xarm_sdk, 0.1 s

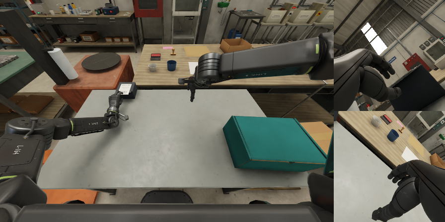R 528 -110 232, 0 0 -100, 100 0 0, 66, tips 12 0 105, 18 78 105, 3 79 105, -10 79 102, -23 80 90. L 674 300 78, 90 0 -44, -44 -1 -90, 26, tips 13 -20 105, 20 -59 105, 5 -59 106, -8 -34 55, -18 -32 50. Base. Head 0 50. Camera 131 1 578, 64 0 -77, 0 -100 0
right.set_servo_cartesian([527.8, -110.4, 231.7, -179.9, 0.0, 89.8])
right.set_gripper_position(699)
right.move_thumb(12.5, -0.1, 104.6)
right.move_index(17.8, 78.5, 105.0)
right.move_middle(3.3, 78.9, 105.4)
right.move_ring(-10.5, 78.9, 102.2)
right.move_little(-23.3, 79.9, 89.9)
left.set_servo_cartesian([673.7, 299.8, 78.0, -116.0, -0.3, -89.7])
left.set_gripper_position(278)
left.move_thumb(12.8, -19.9, 104.8)
left.move_index(19.6, -58.8, 105.4)
left.move_middle(5.0, -58.9, 105.5)
left.move_ring(-8.0, -34.0, 55.1)
left.move_little(-18.1, -32.3, 49.6)
base.move(0.0, 0.0, 0.0)
head.move(0.0, 49.9)

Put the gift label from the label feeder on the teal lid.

right.set_servo_cartesian([527.9, -110.1, 231.6, -179.9, 0.0, 89.8])
right.set_gripper_position(697)
right.move_thumb(12.6, 0.2, 104.6)
right.move_index(17.8, 78.3, 105.0)
right.move_middle(3.5, 78.7, 105.0)
right.move_ring(-10.4, 79.1, 102.2)
right.move_little(-23.1, 79.5, 90.0)
left.set_servo_cartesian([681.8, 300.3, 77.9, -116.0, -0.3, -89.7])
left.set_gripper_position(280)
left.move_thumb(13.0, -19.9, 104.8)
left.move_middle(5.0, -59.1, 105.6)
left.move_ring(-8.0, -34.0, 55.2)
left.move_little(-18.0, -32.3, 49.6)
head.move(0.2, 50.0)
